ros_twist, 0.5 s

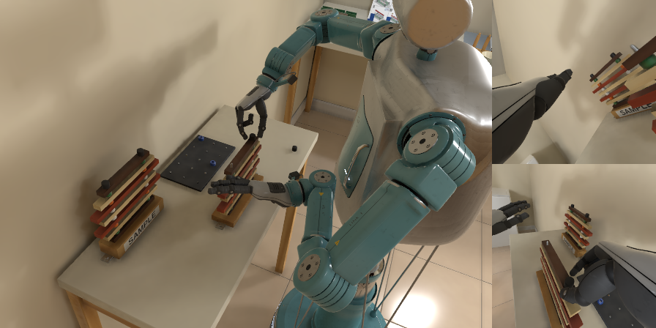R 389 -106 202, -19 46 -87, 92 38 0, 16, tips 15 25 125, 16 68 125, 6 45 67. L 407 159 161, 69 23 -68, -63 -26 -73, 30, tips 55 -104 75, 27 -143 97, 4 -153 102. Camera 353 841 892, 4 -76 -65, -99 -10 6

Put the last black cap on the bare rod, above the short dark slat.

right_twist: {linear: {x: 0.000, y: 0.000, z: 0.017}, angular: {x: 0.00, y: 0.00, z: 0.00}}
right_gripper: {position: 0.017}
right_thumb: {thumb_x: 0.000, thumb_y: 0.000, thumb_z: 0.000}
right_index: {index_x: 0.000, index_y: 0.000, index_z: 0.000}
right_middle: {middle_x: 0.000, middle_y: -0.001, middle_z: 0.010}
left_twist: {linear: {x: 0.000, y: 0.000, z: 0.000}, angular: {x: 0.00, y: 0.00, z: 0.00}}
left_gripper: {position: 0.030}
left_thumb: {thumb_x: 0.000, thumb_y: 0.000, thumb_z: 0.000}
left_index: {index_x: 0.000, index_y: 0.000, index_z: 0.000}
left_middle: {middle_x: 0.000, middle_y: 0.000, middle_z: 0.000}
